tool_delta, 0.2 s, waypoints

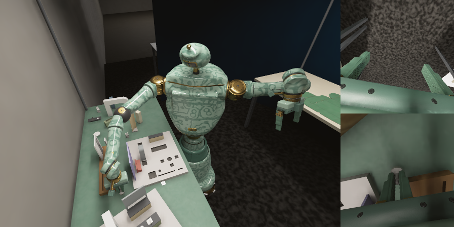R -307 868 453, 0 100 0, -95 0 -31, 10. L 525 541 584, 11 97 -23, 91 0 42, 110. Base. Camera 908, -3 62 79, 100 5 0

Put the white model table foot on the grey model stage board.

R501500463500500500490 L500500500 B500500500
